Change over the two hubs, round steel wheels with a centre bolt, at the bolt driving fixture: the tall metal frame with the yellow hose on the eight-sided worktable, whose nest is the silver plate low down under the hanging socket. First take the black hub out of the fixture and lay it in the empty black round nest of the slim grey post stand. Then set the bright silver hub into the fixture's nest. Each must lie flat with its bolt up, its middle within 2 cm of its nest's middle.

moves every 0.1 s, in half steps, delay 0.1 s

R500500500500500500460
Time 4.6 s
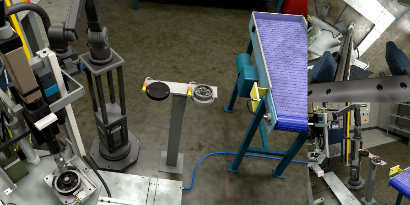C546 R418682461500600500580500561094

R504506501498504498460
R510516501498510498460
R518528502496520497500
R528540500493528495500
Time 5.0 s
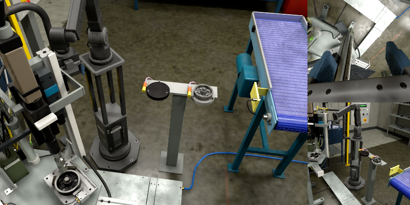C546 R421685461501600498584500554088

R536548499489532495460
R541550492489536495468
R544550484489536495500
R547550477487536496500
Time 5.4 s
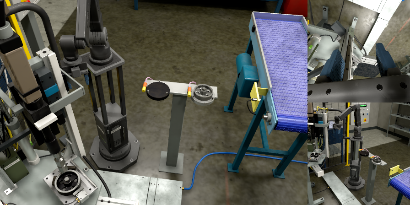C546 R429695460503599490595500531052

R550548469487536496500
R551546461487536496500
R550546453488536498500
R549546447488538500500
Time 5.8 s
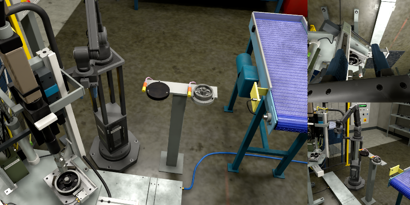C546 R439705451501598481600500505047

R548546439488538500500
R545544431486536500500
R538544424486536502500
R532544419488536504500
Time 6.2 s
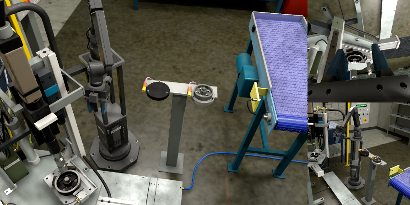C546 R449715437494596472598500478047

R523544414488536504500
R512542412486536504500
R496542408486538504500
R477544406489538506500
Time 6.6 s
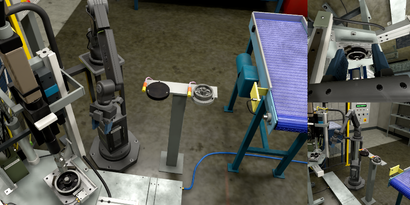C546 R452723422484593468590500456047

R459544409489536508500
R448542414491532507500
R448532430493526505500
R457522451495520505500
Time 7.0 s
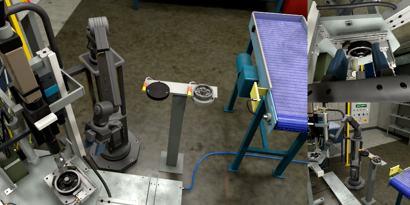C546 R443733402472590468575500434047

R470512472497512504500
hold
R496500497498500500500
hold
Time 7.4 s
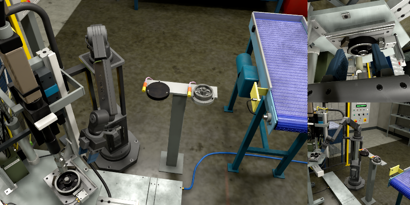C546 R439735398468589468572500430047

hold
R493502493497500504500
R488504487491500509500
R479508481486500514500
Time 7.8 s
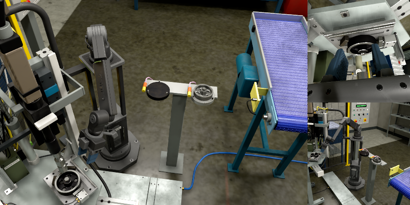C546 R438735397466587465572500430047

R474508473480500519500
R472510469477500521500
R471512468475498522500
R469512466475498524500
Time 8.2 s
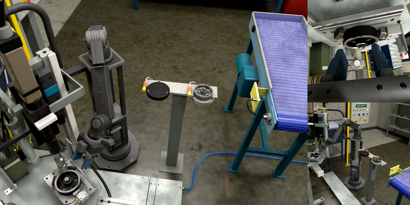C546 R433737392455577454572500430047

R469512466475500524500
R469508466475500524500
R469510468477498521500
R471518468482498517500
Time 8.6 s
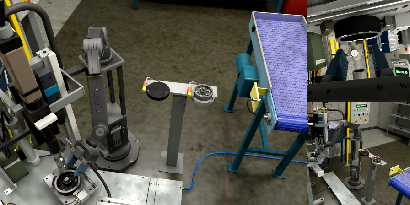C546 R426740385443559442572500430047

R469526468487498510500
R474526473
R481522480498500502500
R490512489
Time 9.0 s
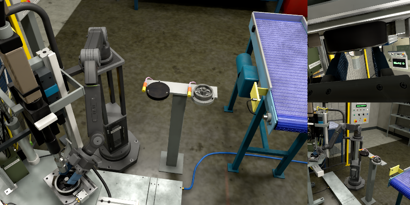C546 R420745378440550437572500431047

hold
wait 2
R502500500500500500460
R500500500500500500460
R500500500500500500460
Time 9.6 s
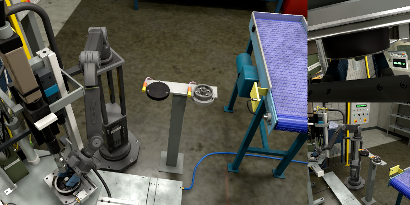C546 R419746378440550437572500431047

R500500500500500500460
R500500500500500500466
hold
hold
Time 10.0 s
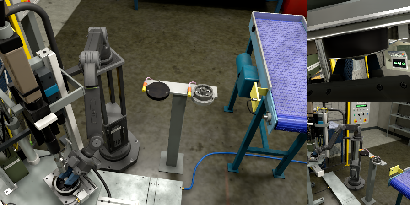C546 R419746378440550437572500431028

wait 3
R504488503
R509476509
R516462512
R520456515
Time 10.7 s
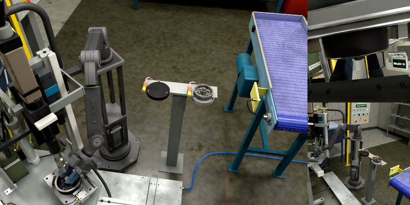C546 R420745379440551438572501431028

R532456530
R544460545
R559462561498498500500
R568464572
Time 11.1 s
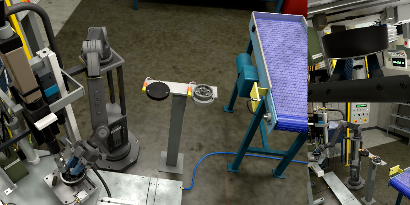C546 R427737385440551438572500431028

R573464577498498500500
R573466579498496502500
R569470581
R568474584500498500500
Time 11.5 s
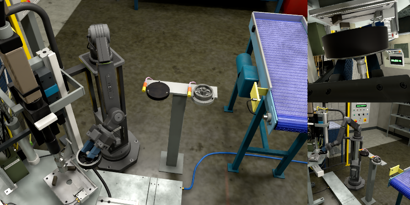C546 R443729403442550436574500433028

R566480588500498500500
R565482590498496500500
R561486593498496502500
R557490595500496502500
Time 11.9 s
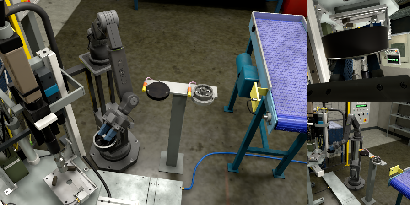C546 R457726422444550435576500435028

R557494595500496500500
R557494595
R557492595498498500500
R555494597498496502500
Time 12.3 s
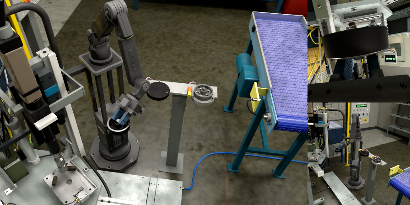C546 R470725442445551434577500436028

R555494597
R557494595498496500500
R557494595500496500500
R555494597500496502500
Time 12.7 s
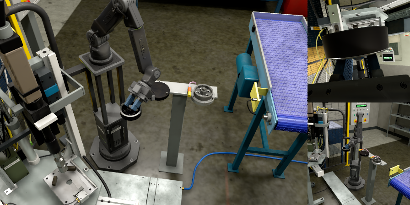C546 R480724459447550432579500438028

R557494597
R557494595498496500500
R557494595498496500500
R555494597498496502500
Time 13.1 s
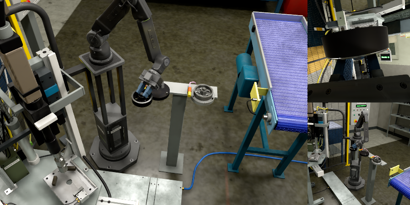C546 R494723482449551430581500441028

R557498597500496502500
R555502596
R550518588
R542532575
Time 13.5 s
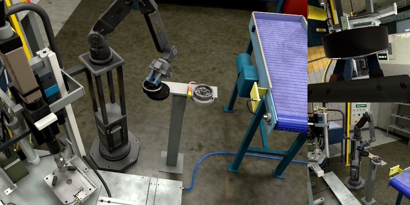C546 R506723502451551429582500443028

R526540547
R511540521
R501526506
hold
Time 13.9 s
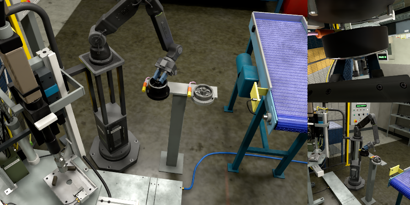C546 R511732510450550429582500443028

hold
R502496500498498500500
hold
hold
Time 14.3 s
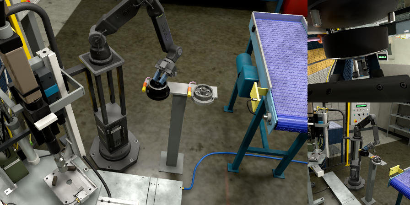C546 R511732510451550429582500443028

R500508502
R501518504
R502522502
R502520502
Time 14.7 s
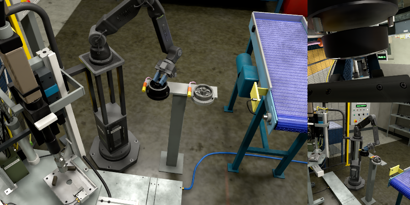C546 R511735510451550429582500443028

hold
hold
R500498500
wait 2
R500502500500500500519
hold
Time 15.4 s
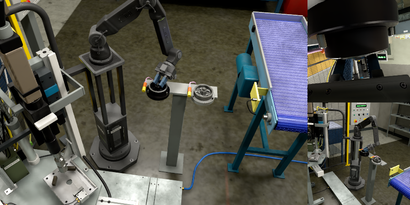C546 R511738510451550429582500443028

hold
hold
hold
hold
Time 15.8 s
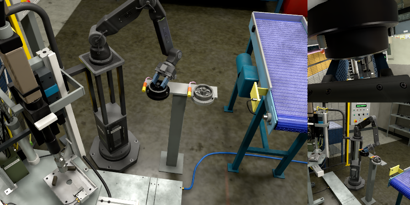C546 R511738510451550429582500443047

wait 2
R503482506
R510462513504500497500
R529446520511500492500
R552444525518500487500
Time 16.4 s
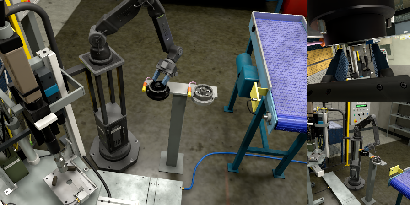C546 R514731513452554430582500443047

R580462524522500485500
R601486517522498487500
R612500511520498487500
R614502511518498487500
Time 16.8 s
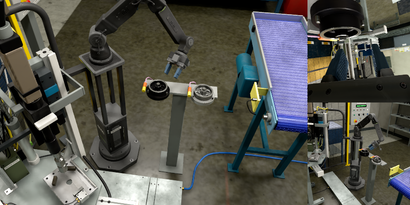C546 R534726516459568440583500444047

R612504511518498487500
R612504511520496487500
R614504511520496485500
R612502511520498487500
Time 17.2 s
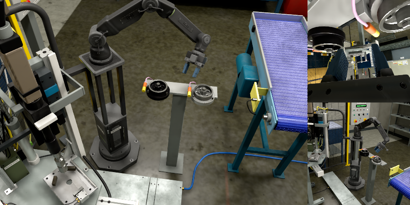C546 R555726518466578448584500446047

R602502510518498487500
R592504510515498490500
R578504508513498492500
R559504506511498492500
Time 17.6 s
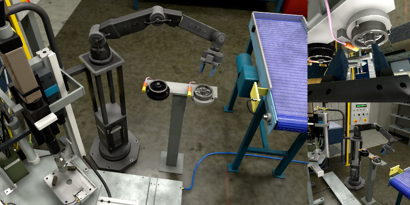C546 R578727520474587459585501447047

R535502503
R514502500
R504500499
hold
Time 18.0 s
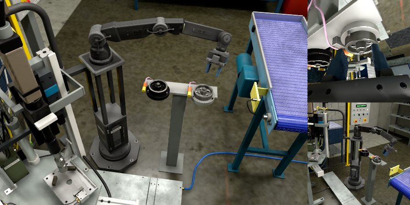C546 R582727521476589461585500447047

hold
R495502493496500503500
R490506485491500505500
R484510474483500510500
R479512466478500513500
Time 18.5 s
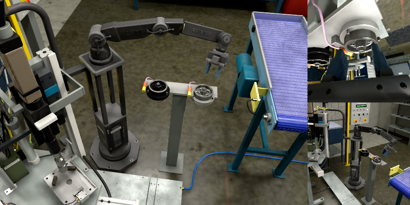C546 R581728519473586457585500447047

R477516461474500516500
R477514461472500516500
R474516459470500518500
R475516461470500518500
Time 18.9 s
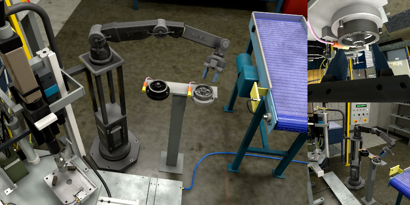C546 R576730512465575444585500447047

R477522465476500515500
R480526470481500511500
R485526476485500508500
R490522483489500508500
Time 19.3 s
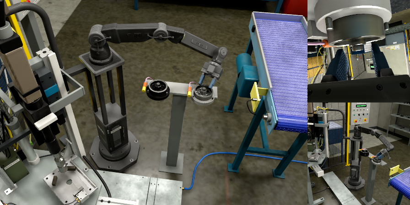C546 R571735504458560432585500447047

R495514491
R499504496498500500500
hold
hold
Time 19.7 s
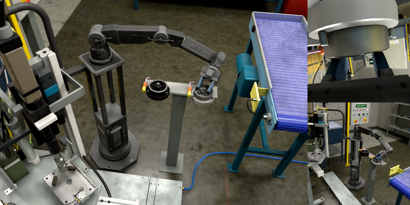C546 R570738502456554429585500447047

R500500500500500500460
R500500500500500500460
R500500500500500500460
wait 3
R500500500500500500460
R500500500500500500466
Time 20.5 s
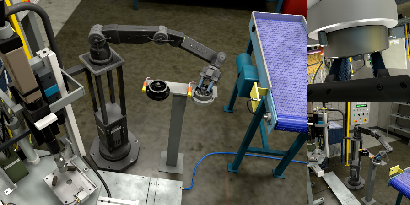C546 R570738502456554429585500447030

hold
hold
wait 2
R500478500
R498456500
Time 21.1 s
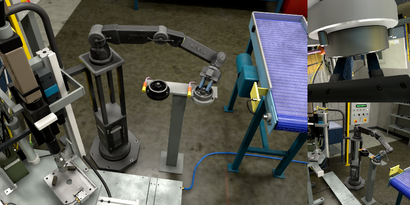C546 R570738502456554429585500447028

R495430495
R484420488
R459436467498502500500
R433462449498504500500
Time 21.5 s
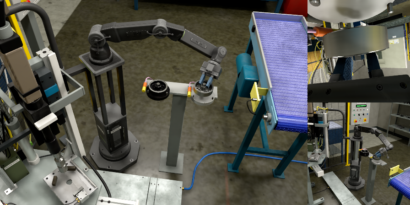C546 R567725500456555429585500447028

R415484437500506502500
R410488433500506500500
R408492432500506500500
R408494432500506500500
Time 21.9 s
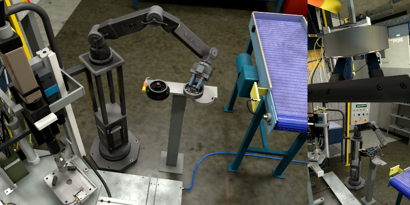C546 R552722488454555430583500445028

R410496431
R410496431498506500500
R408498432
R408498432500506502500
